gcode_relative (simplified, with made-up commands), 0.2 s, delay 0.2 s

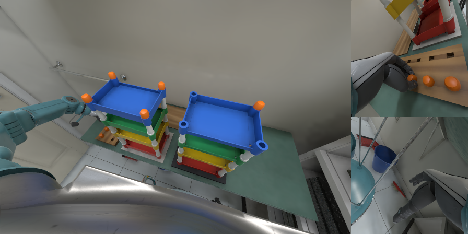R 129 -223 600, 4 -4 -100, 92 38 2, 96, tips 15 -12 123, 21 106 124, 4 106 125. L 407 506 857, 3 -4 -100, -61 79 -4, 17, tips 15 -30 124, 21 -61 125, 5 -61 125. Base. Head 14 53. Camera 109 18 1459, 58 15 -80, 25 -97 0

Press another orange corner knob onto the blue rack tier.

T2 G91 G1 X14.1 Y-14.9 Z29.5 A-0.4 B0.1 C-2.8 S1.5
